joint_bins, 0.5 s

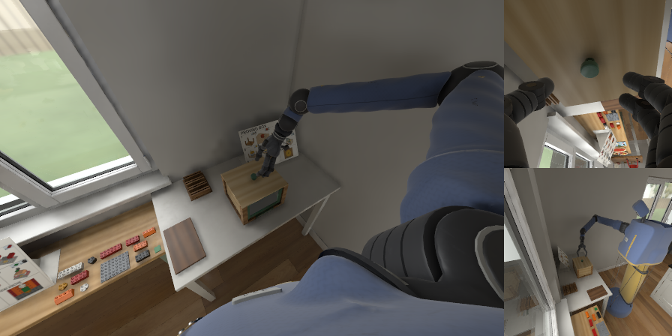R joints 98 67 -112 117 -53 7 -26, 662 -309 286, 10 41 -91, -97 24 0, 85, tips 0 -55 177, 15 53 178, -15 53 179. Torso joints 922. Base. Head -23 47. Camera 130 -40 917, 62 -27 -74, -40 -92 0

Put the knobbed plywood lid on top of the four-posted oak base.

142 137 130 131 115 139 127 144 128 128 128 128 128 128 128 128 128 124 128 128 128 128 128
